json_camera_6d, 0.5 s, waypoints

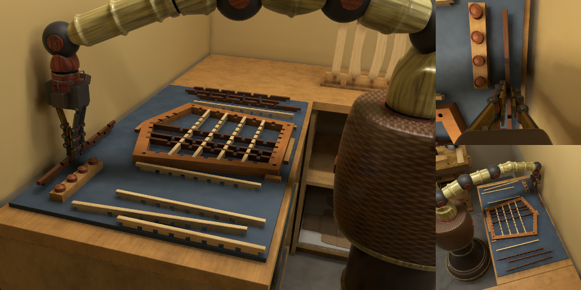R -368 10 1083, -4 91 42, -98 -13 18, 9. Base. Camera 537, 4 -90 -42
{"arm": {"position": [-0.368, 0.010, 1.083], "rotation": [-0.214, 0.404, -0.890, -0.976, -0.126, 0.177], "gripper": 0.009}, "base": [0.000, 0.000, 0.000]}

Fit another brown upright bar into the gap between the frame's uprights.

{"arm": {"position": [-0.298, -0.038, 1.097], "rotation": [-0.531, 0.338, -0.777, -0.847, -0.253, 0.468], "gripper": 0.000}, "base": [0.000, 0.000, 0.000]}
